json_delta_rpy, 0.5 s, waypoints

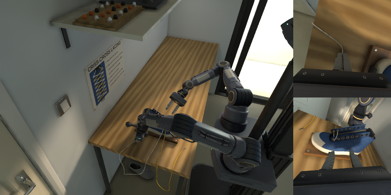R 470 -138 121, 38 81 -45, 85 -10 52, 42. L 631 99 30, 24 -2 -97, 11 -99 5, 3. Base. Camera 363 818 1047, 21 -73 -65, -96 -28 0

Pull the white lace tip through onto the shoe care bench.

{"right": {"position": {"x": 0.3, "y": 18.5, "z": -15.0}, "rotation": {"roll": 1.2, "pitch": -2.7, "yaw": 3.2}}, "left": {"position": {"x": 0.7, "y": 0.2, "z": 0.2}, "grip": 0.03}}
